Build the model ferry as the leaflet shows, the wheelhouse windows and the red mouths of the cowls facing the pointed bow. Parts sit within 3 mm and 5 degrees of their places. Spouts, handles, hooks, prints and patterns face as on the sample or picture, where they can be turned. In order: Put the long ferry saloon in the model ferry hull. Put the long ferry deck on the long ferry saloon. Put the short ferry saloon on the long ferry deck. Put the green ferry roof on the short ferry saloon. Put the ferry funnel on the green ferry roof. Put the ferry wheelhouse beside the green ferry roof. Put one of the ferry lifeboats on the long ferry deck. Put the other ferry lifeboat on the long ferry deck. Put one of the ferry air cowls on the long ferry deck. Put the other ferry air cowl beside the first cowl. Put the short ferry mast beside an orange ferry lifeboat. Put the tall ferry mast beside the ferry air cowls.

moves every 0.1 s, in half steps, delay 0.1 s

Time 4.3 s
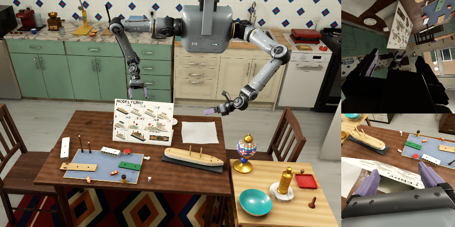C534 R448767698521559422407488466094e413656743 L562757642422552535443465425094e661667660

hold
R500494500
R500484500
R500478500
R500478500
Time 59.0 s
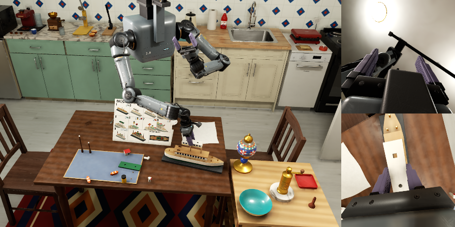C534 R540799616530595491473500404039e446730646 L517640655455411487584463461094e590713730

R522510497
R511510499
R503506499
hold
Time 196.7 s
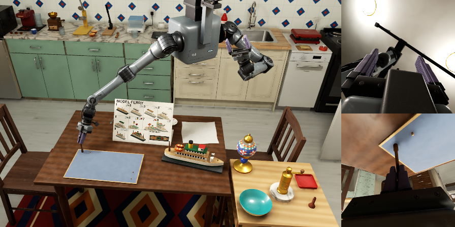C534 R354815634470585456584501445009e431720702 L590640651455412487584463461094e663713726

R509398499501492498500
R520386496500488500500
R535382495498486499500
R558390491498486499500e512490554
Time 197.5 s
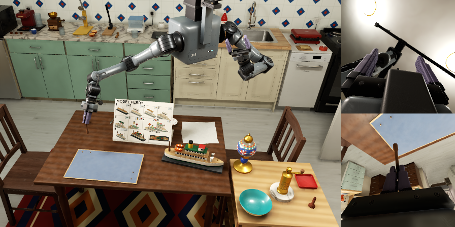C534 R376774632478585452592502461009e436716727 L590640651455411487584463461094e663713726

R631492480498484499500
R635498479500484500500
R635498479501484498500
R631498480501486498500
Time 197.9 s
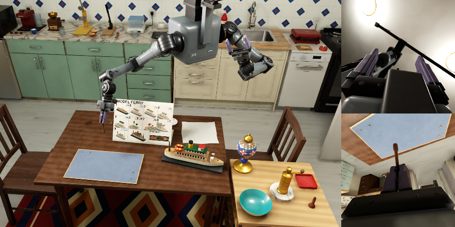C534 R405771628483585449596502472009e444720732 L590640651455411487584463461094e663713726

R630498482501486498500
R633498480498484499500
R633498480498484499500
R632498482501484498500
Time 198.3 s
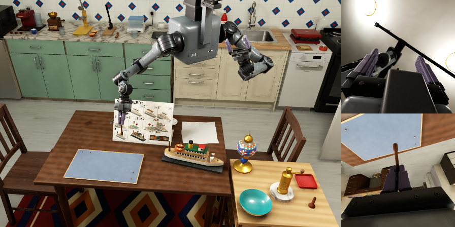C534 R434771624489584447598502483009e451725733 L590640651455411487584463461094e663713726

R628496481500484500500
R628496481500486500500e525532475
R632498482501486498500e526536466
R630496482500484500500e526536460
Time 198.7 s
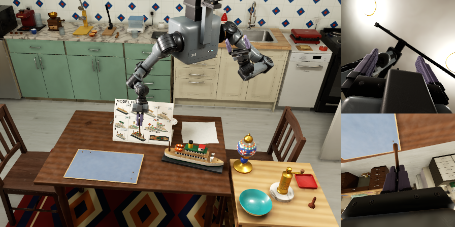C534 R463770620495584447600501494009e456732728 L590640651455411487584463461094e663713726

R630496482500484500500e529538455
R630498482500484500500
R630498482500486500500
R632496482501486498500e507524439
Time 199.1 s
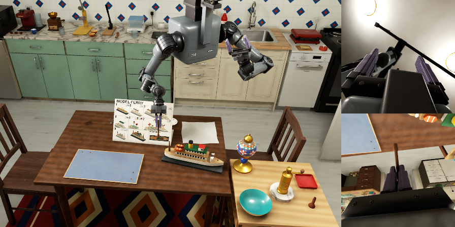C534 R492769616501584446600502506009e463740718 L590640651456411487584463461094e663713726

R630496482501484498500e483516417
R628496483500484500500e490516402
R630498483500484500500e518522401
R631498484501484498500e544526405
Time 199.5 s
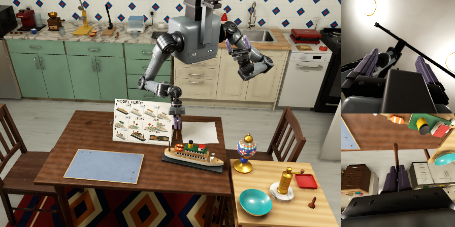C534 R521768612507584447599502517009e463744697 L590640651456411487584464461094e663713726

R631498484501486498500e560522408
R631500484500486500500e566516408
R631504484500484500500e565506405
R627522485501482498500
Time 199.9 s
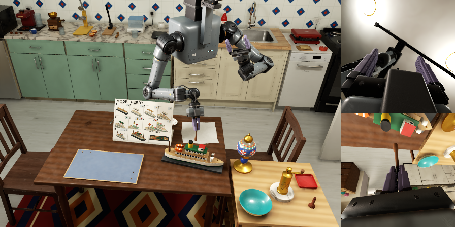C534 R554768608513584448596503529009e476747676 L590640651456411487584464461094e663713726

R616544485501484498500
R592568490501486498500
R570586493501486498500
R544592495503486499500
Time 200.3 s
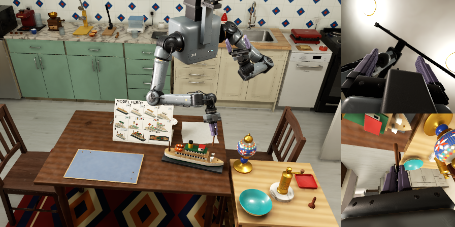C534 R574779605518584449593503538009e479736647 L590640651456411487584464461094e663713726

R528586497503488499500
R518572502501492498500
R512558502501494498500
R506542502
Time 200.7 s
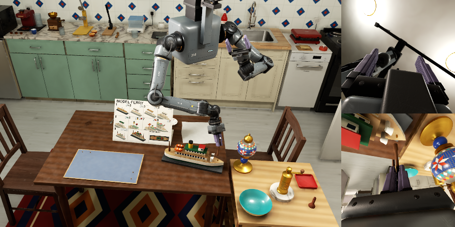C534 R580797604522584451590503544009e481731638 L590640651456411487584464461094e663713726

R502528501
R501514503
hold
R500500500
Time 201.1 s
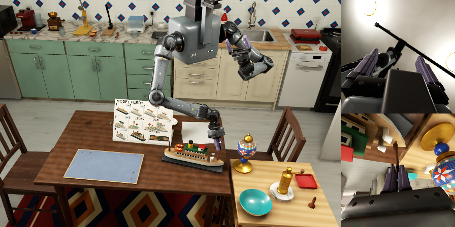C534 R580802605523584451589502545009e482730638 L590640651455411487584463461094e663713726

hold
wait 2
R500500500501500498500
R500498500499500496500
R499500502e494490492
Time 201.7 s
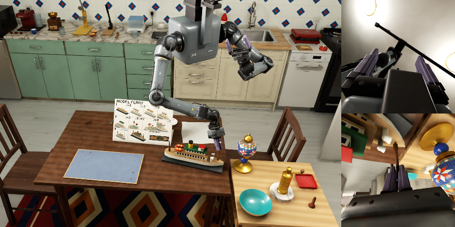C534 R580802605524584451589501545009e481730638 L590640651455411487584463461094e663713726

R499504502
R503508499
R502512501
R499512502
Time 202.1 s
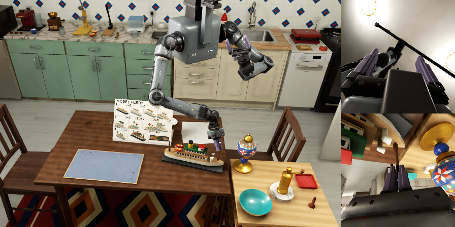C534 R580803604524584451589501545009e482729637 L590640651455411487584463461094e663713726

R499512502
R500514500
R499516502
R499516502
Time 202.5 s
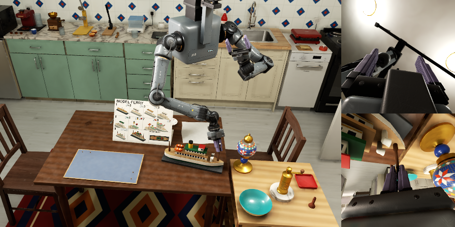C534 R580805604524584451589500545009e482729637 L590640651455411487584463461094e663713726

R499516502
R497518503
R497500503
hold
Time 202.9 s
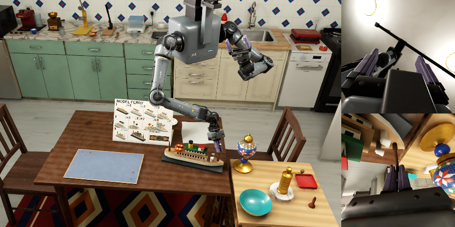C534 R580805605524584451589501545009e482729637 L590640651455411487584463461094e663713726

hold
hold
hold
hold
R499500502500500500511
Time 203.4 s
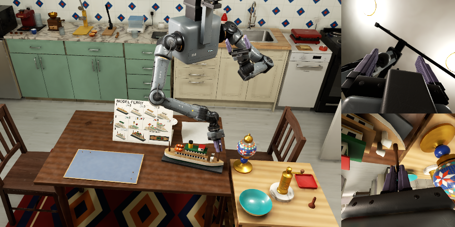C534 R580805605524584451589501545009e482730637 L590640651455411487584463461094e663713726

hold
hold
hold
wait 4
R495484509
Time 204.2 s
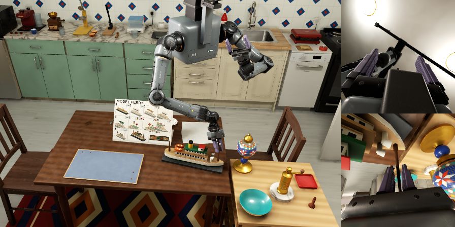C534 R580805605524584451589501545020e482730637 L590640651455411487584463461094e663713726

R489466520500500500540
R486444531500500500540
R486426536500500500540
R491422535500500500540
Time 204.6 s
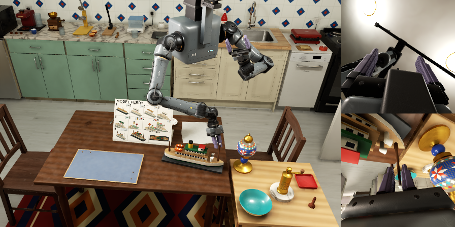C534 R578796610524584451589500545020e476730640 L590640651455412487584463461094e663713726

R494426532500500500540
R498436527500500500540
R496450520500500500540
R498464512
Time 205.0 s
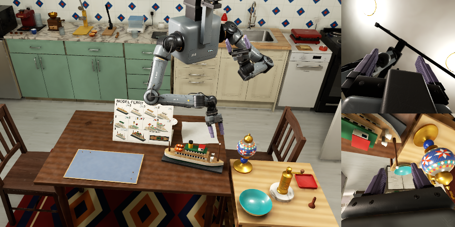C534 R576779617525584451589500546082e476738651 L590640651455412487584463461094e663713726

R498478508
R499490504
hold
hold
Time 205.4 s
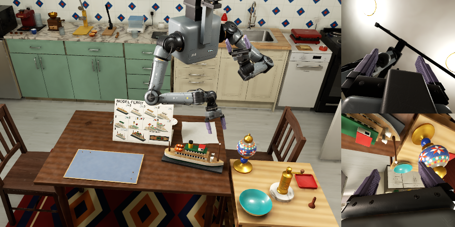C534 R576776618525584451589500546094e476740655 L590640651455412487584463461094e663713726

hold
hold
hold
hold
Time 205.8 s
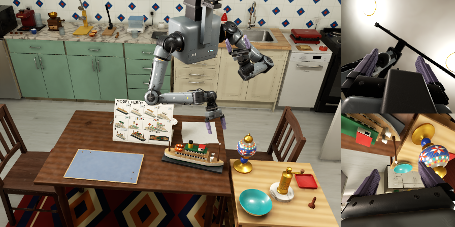C534 R576776618525584451589500545094e476740655 L590640651455411487584463461094e663713726

hold
hold
hold
hold
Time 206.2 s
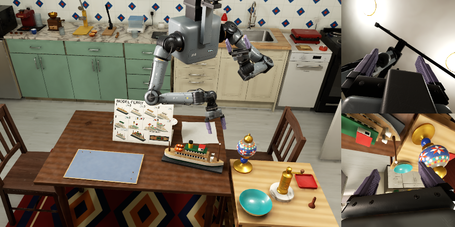C534 R576776618525584451589500545094e476740655 L590640651455411487584463461094e663713726

done
